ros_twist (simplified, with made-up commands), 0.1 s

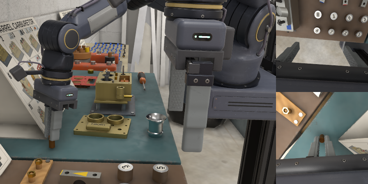R 500 281 816, 9 9 -99, 70 -71 0, 12. L 260 587 988, 0 0 -100, 0 -100 0, 110. Base. Camera 331 936 1128, -4 -95 -30, -100 3 5

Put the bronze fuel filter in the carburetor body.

right_twist: {linear: {x: -0.051, y: -0.081, z: 0.069}, angular: {x: 0.00, y: 0.00, z: 0.00}}
right_gripper: {position: 0.000}
left_twist: {linear: {x: 0.000, y: 0.000, z: 0.000}, angular: {x: 0.00, y: 0.00, z: 0.00}}
left_gripper: {position: 0.110}
cmd_vel: {linear: {x: 0.000, y: 0.000}, angular: {z: 0.00}}
